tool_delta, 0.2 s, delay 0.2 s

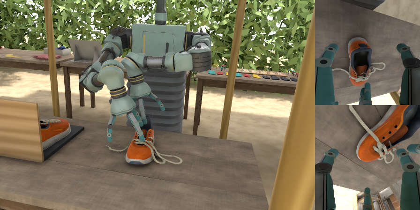R -83 415 891, 29 96 -1, 95 -29 10, 142, tips 0 -82 146, 71 41 147, -71 41 147. L -30 407 1071, 29 96 -4, 86 -24 45, 142, tips 0 83 146, 71 -41 146, -71 -41 146. Base. Camera 535, 1 32 95, 100 -5 0

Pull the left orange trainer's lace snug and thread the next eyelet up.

R498498544500499500500t500499500i500500500m500500500 L507490542500499502500t500500500i500500500m500500500 B500500500
